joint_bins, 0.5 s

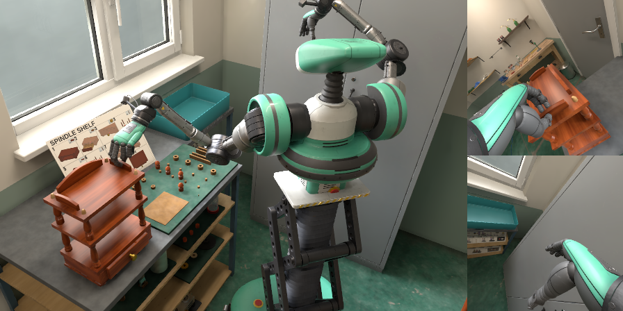R joints 113 37 -74 79 -103 94 -140, 556 -169 570, 0 0 -100, 100 0 0, 96, tips 15 -12 123, 21 106 124, 4 106 125, -13 107 122, -28 104 102. L joints 42 11 60 117 -73 -95 25, 138 657 343, -11 16 -98, 64 -74 -20, 11, tips 17 -39 121, 23 -65 124, 4 -64 123, -10 -40 66, -22 -39 59. Torso joints 365. Base. Camera -981 619 1112, 79 -24 -57, -27 -96 3

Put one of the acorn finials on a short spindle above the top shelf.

128 128 128 128 128 128 128 255 128 128 128 128 128 128 128 128 128 128 128 128 128 128 128 139 134 100 129 114 116 114 87 127 139 131 128 124 129 130 124 130 128 128 128 128 128 128 128 128 128 128
